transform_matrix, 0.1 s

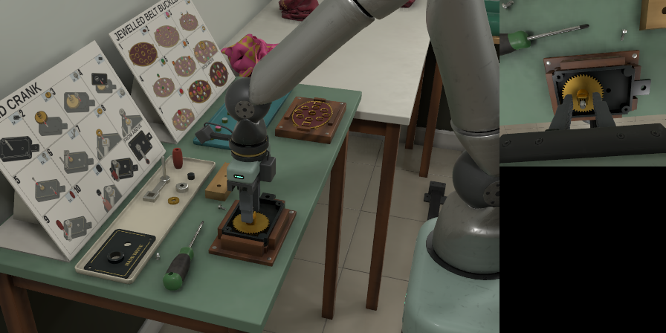R 440 91 68, -1 0 -100, 1 -100 0, 30. Camera 129 976 729, 28 -81 -52, -95 -32 -1
matrix: 1.000 0.011 -0.007 0.440 0.011 -1.000 0.000 0.091 -0.007 -0.001 -1.000 0.068; gripper: 0.030

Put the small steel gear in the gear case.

matrix: 1.000 0.011 -0.007 0.440 0.011 -1.000 0.000 0.091 -0.007 0.000 -1.000 0.081
